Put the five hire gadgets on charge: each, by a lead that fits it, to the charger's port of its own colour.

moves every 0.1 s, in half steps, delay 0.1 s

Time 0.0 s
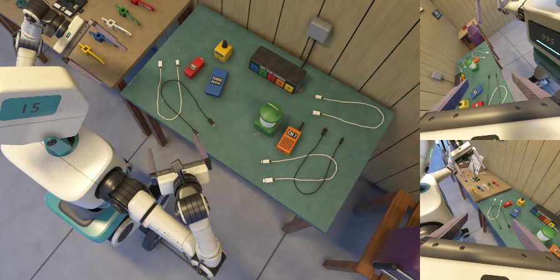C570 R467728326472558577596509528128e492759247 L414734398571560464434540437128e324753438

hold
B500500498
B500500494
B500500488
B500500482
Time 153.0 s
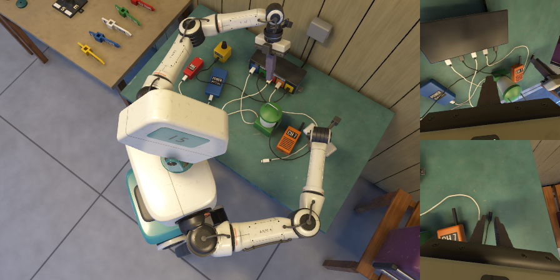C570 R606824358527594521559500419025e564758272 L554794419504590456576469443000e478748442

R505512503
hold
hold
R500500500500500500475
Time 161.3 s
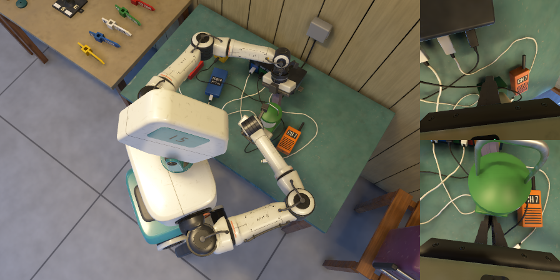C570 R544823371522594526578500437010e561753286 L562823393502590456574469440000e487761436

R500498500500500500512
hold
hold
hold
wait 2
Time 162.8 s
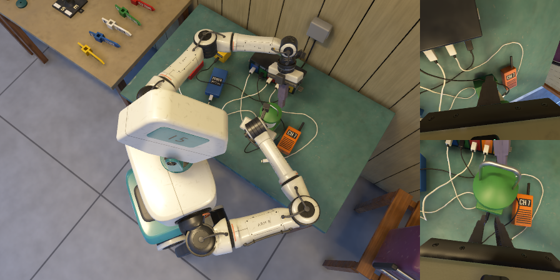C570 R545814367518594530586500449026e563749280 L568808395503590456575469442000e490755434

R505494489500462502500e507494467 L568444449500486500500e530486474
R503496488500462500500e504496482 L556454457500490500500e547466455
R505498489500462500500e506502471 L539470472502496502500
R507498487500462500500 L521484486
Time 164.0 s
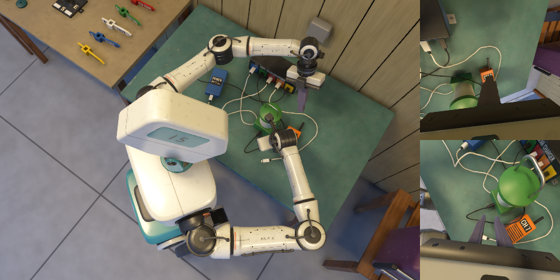C570 R548812359488594532594500534026e566751263 L583795384507590457581469449000e504746421

R505500485500462500500
R505500485500462500500
R505500485500462500500
R505500485500462500500
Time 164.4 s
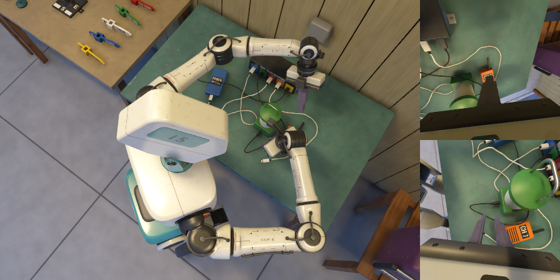C570 R549812355479594528580500560026e566752262 L583795384507590457581469449000e504746421

R505502485500462500500
R506502483498462500500
R506502483498462500500
R508502483500462500500
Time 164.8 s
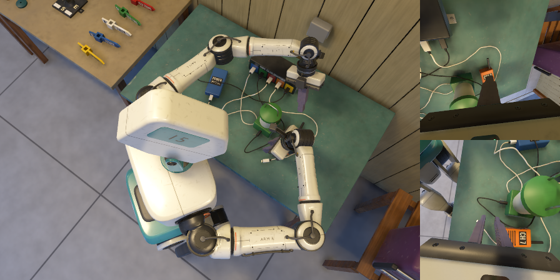C570 R551812352472594520559500581026e566753263 L583795384507590457581469449000e504746421

R506502483500462500500
R508502483500462500500
R508502483500462500500
R508504483500462500500
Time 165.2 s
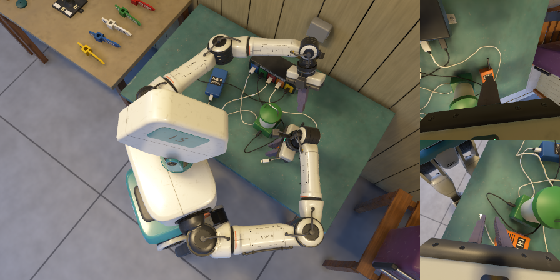C570 R552813348467594511533500594026e565754265 L583795384507590457581469449000e504746421

R508506483500462500500
R508508483500464500500
R510510482500468500500
R510512482500476498500
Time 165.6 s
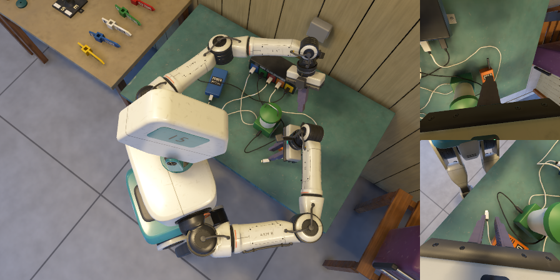C570 R554814344465594502505500600026e565755269 L583795384507590457581469449000e504746421

R510512484500486498500
hold
R503502497
hold
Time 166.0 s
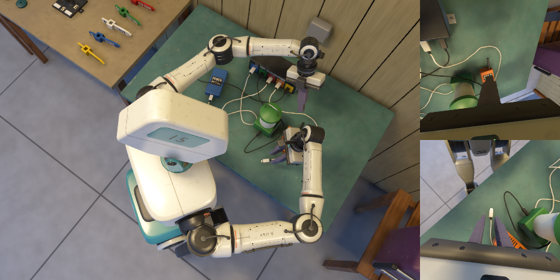C570 R556816341466594499496500600026e565755268 L583795384507590457581469449000e504746421

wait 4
R496508501500496500500
R491518502500494500500
R487530503500492500500
R485536505500490500500
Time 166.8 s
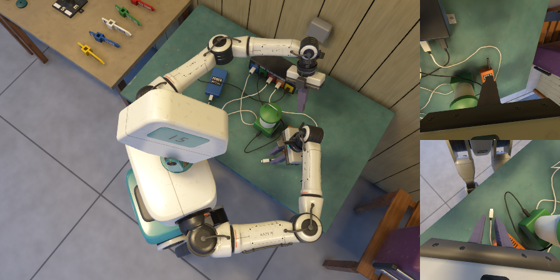C570 R555818341466594498494500600026e565756269 L583795384507590457581469449000e504746421

R485536505500492500500
R487532501500496500500
R492522500500498500500
R494512501
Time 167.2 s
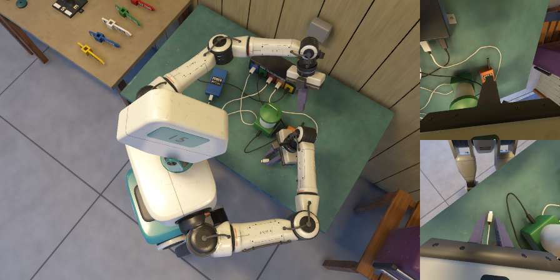C570 R552826342466594496488500599026e564760271 L583795384507590457581469449000e504746421

hold
hold
R500500500500500500474
hold
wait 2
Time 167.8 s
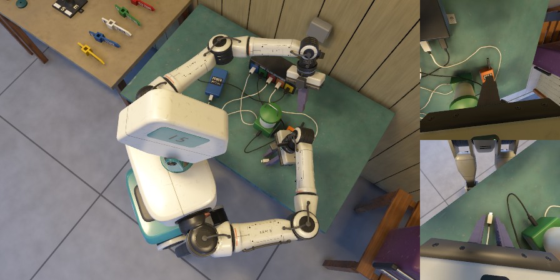C570 R551827342466594496488500599026e564761271 L583795384507590457581469449000e504746421

hold
hold
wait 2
R506488499 L500516500500498500500
R511474498 L500536500
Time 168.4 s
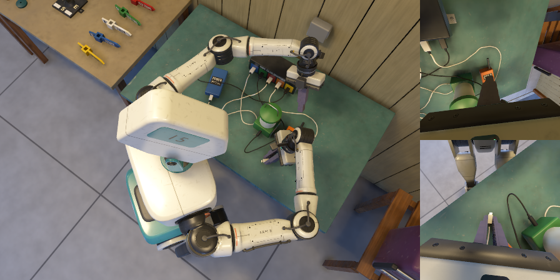C570 R551827342466594496488500599013e564761271 L583795384507590457581469449000e504746421

R513466499500506500500 L500558500
R513466497500514500500 L500572500
R509474496500524500500e505482477 L500562500
R503488497500532502500 L500542500500498498500
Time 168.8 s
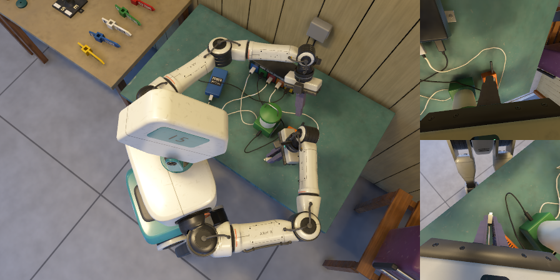C570 R553821342466594498493500600013e565758269 L583807384507590457581469450000e503752422

R500496498500536502500 L500520500
R500498500500538500500 L500508500
R502500500500538500500
R502500500500536500500
